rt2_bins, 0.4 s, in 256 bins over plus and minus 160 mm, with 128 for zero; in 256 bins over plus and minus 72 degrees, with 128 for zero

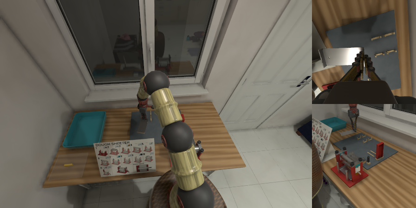R 696 -62 164, 1 1 -100, 81 -59 1, 2. Base. Camera 52 155 1090, 60 -31 -74, -46 -89 0

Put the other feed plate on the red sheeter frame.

0 74 60 145 128 128 104 255 128 128 128
